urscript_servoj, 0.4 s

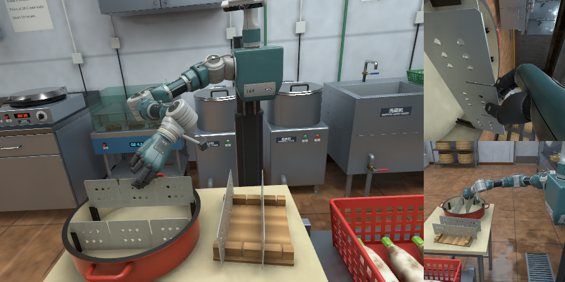R joints 55 61 -56 102 19 -85 21, 590 -415 141, -1 -71 -70, 100 -2 0, 0, tips 16 41 124, 24 54 125, 7 53 125, -10 43 56, -22 42 51. Torso joints 660. Camera 1218 -209 495, -93 0 -37, 4 100 -8
servoj([0.9597, 1.0565, -0.9831, 1.7845, 0.3313, -1.4854, 0.3595])
rq_move(255)
set_thumb([0.016, 0.041, 0.124])
set_index([0.024, 0.054, 0.125])
set_middle([0.007, 0.053, 0.125])
set_ring([-0.010, 0.043, 0.056])
set_little([-0.022, 0.042, 0.051])
set_torso([0.660])

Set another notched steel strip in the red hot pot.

servoj([0.9518, 1.0563, -0.9829, 1.7815, 0.3295, -1.4770, 0.3661])
set_thumb([0.017, 0.055, 0.119])
set_index([0.022, 0.046, 0.122])
set_middle([0.006, 0.047, 0.121])
set_ring([-0.010, 0.044, 0.056])
